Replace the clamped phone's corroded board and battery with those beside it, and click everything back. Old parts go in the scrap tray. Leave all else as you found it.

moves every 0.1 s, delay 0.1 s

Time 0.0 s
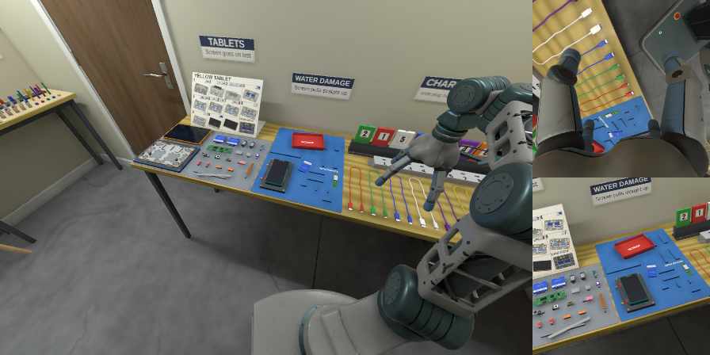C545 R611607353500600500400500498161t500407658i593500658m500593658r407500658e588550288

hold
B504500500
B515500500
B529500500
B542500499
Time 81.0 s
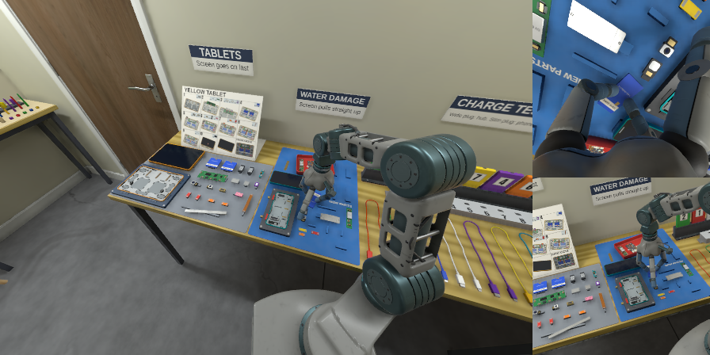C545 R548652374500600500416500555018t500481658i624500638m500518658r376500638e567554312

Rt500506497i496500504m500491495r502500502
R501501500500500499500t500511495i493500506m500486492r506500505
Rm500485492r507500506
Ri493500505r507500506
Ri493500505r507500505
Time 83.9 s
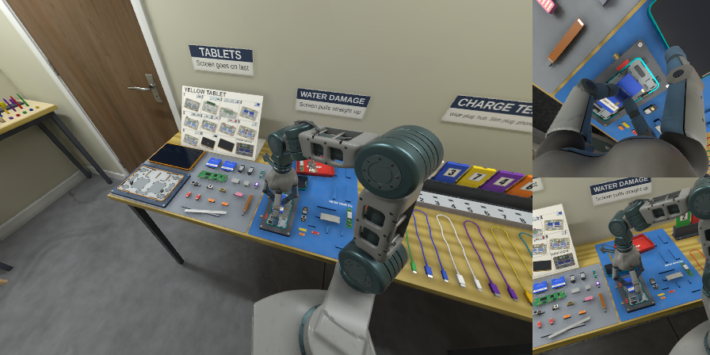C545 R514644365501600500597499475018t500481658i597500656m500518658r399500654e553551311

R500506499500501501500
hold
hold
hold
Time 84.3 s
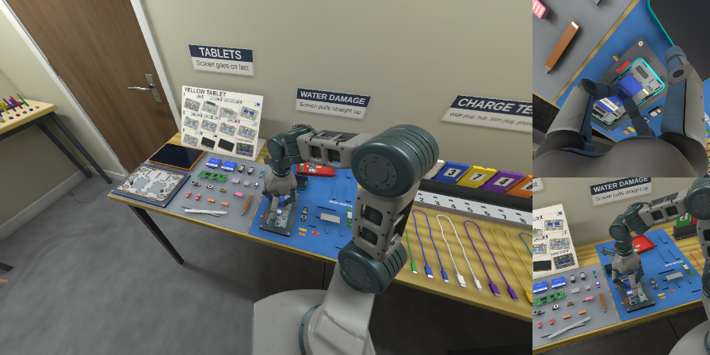C545 R513647364500600500596500471018t500481658i597500656m500518658r399500654e552551312

R500500501500501500500
R500501501
R500502501
R500503500
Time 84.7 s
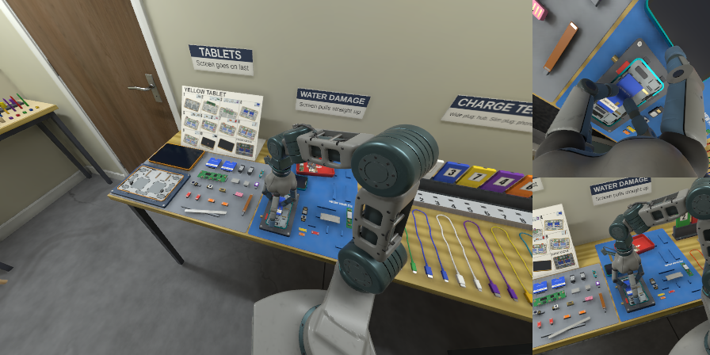C545 R513647365500600500595500470018t500481658i597500656m500518658r399500654e552551312

R501503500
R501503500
R500502500
hold
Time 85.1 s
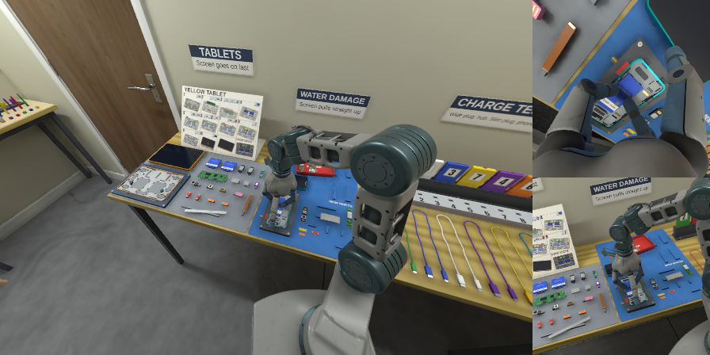C545 R513648365500600500595500470018t500481658i597500656m500518658r399500654e552551313

hold
R500500500t500509495i502500499m500486492r498500499
Rt500505498i513500493m500493496r489500493
Rt500500499i515500491m500500499r486500491
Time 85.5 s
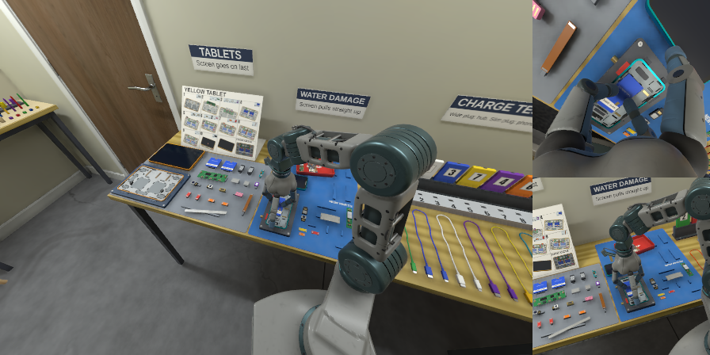C545 R513648364500600500595500470018t500481657i598500656m500518658r398500654e552551313

R500499500t500498500i519500488m500503500r481500486
R500497500i516500489r485500488
R500494500i512500490
R500492500
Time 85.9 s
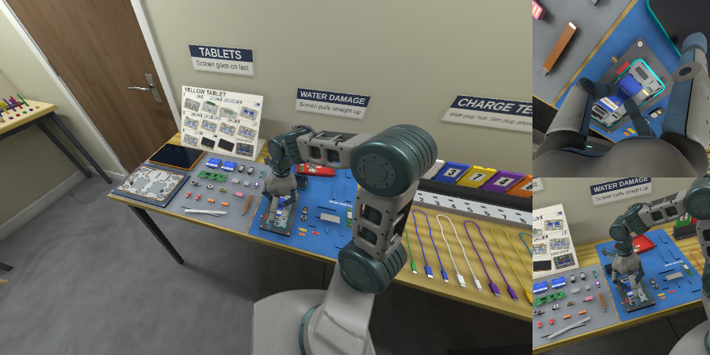C545 R513647364500600500595500470022t500479657i619500643m500520657r379500640e552551313

R500490500
R500493500i502500498
hold
hold
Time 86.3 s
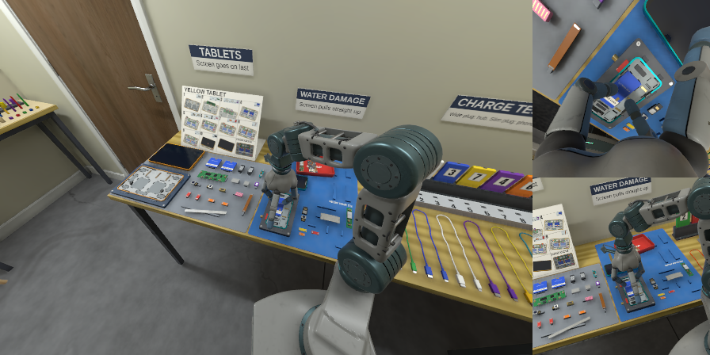C545 R513644364500600500595500470023t500479657i624500639m500521658r376500638e553551311

R505494499500497500500m500499500
R513487498500492500500t500503499i499500501m500495498r502500501
R525485497500484500500t500502500i500500499m500498500r500500501
R535487495500477500500t500503499i499500501m500495498r501500501
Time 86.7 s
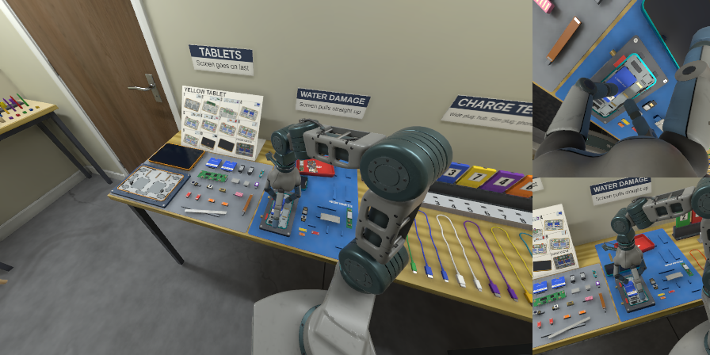C545 R517641364500600500598500478020t500480657i624500638m500519657r377500638e555550309

R544491494500471500500t500499501i501500499m500501501r499500499
R549493493500466500500t500503499i499500501m500495498r501500501
R552496492500465499500t500499501i500500499m500502501r499500499
R552498492500465499500t500503499i499500501m500495498r501500501
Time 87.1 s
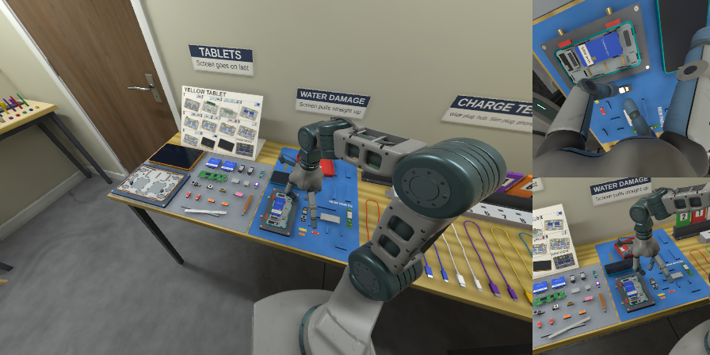C545 R536637361500600500597500523015t500482657i623500639m500516656r377500639e565549301

R552501493499464500500t500499501i501500499m500502501r499500499e521500483
R552504493499464500500m500502501
R553507492500465499500
R550509493500465499500
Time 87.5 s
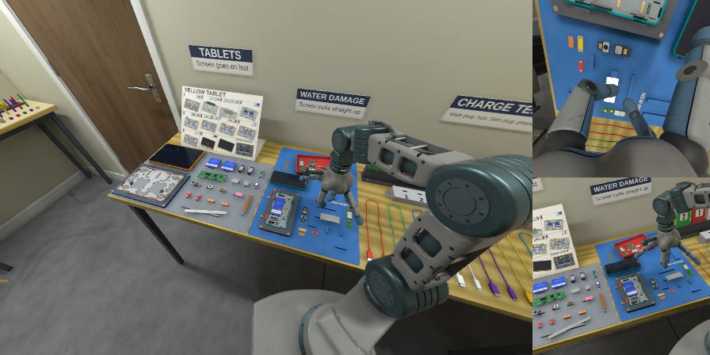C545 R558638358500600500573500568016t500482657i624500638m500517657r376500638e573549293

R546512494500468500500
R541516494500473500500
R529519496500481499500
R517520498500488499500
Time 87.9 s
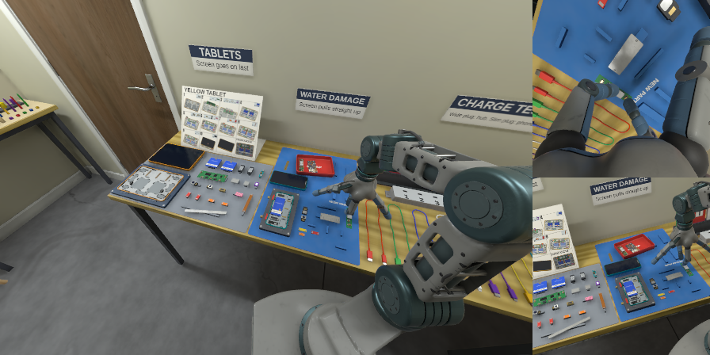C545 R577644355500600500537500593018t500482658i624500638m500518657r376500638e578549289

R507513499500494499500
hold
hold
hold
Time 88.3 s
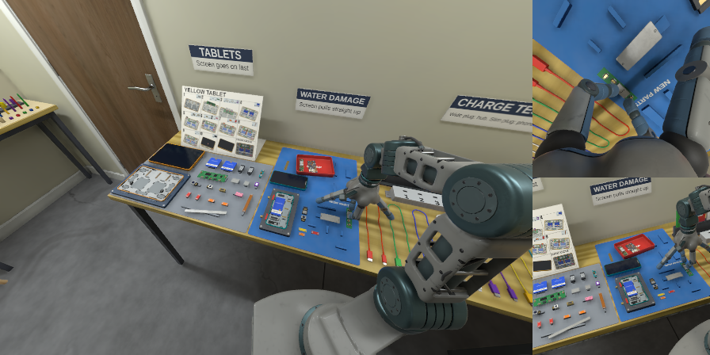C545 R580648354500600500530500595018t500482658i624500638m500518657r376500638e579550291

hold
hold
R500503501
R500506501500500501500
R500507501
